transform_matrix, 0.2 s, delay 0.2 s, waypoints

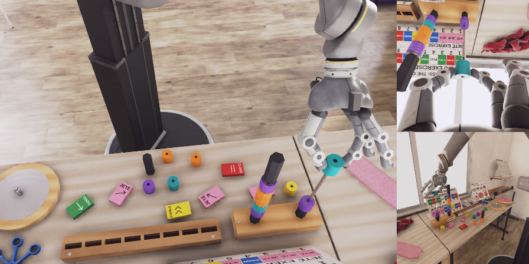R 700 -294 331, 32 -48 -82, 83 55 0, 30, tips 0 -28 175, 30 96 176, 0 25 177, -30 96 176. Base. Camera 608 -735 896, -27 53 -80, 89 46 0
matrix: -0.453 0.832 0.320 0.700 0.683 0.554 -0.476 -0.294 -0.573 0.002 -0.819 0.331; gripper: 0.030; thumb: 0.000 -0.028 0.175; index: 0.030 0.096 0.176; middle: 0.000 0.025 0.177; ring: -0.030 0.096 0.176
base: 0.000 0.000 0.000

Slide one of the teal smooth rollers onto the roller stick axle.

matrix: -0.451 0.833 0.319 0.700 0.685 0.553 -0.475 -0.295 -0.572 0.004 -0.820 0.306; gripper: 0.016; thumb: 0.000 -0.019 0.173; index: 0.030 0.095 0.176; middle: 0.000 0.012 0.173; ring: -0.030 0.095 0.176
base: 0.001 0.000 0.000
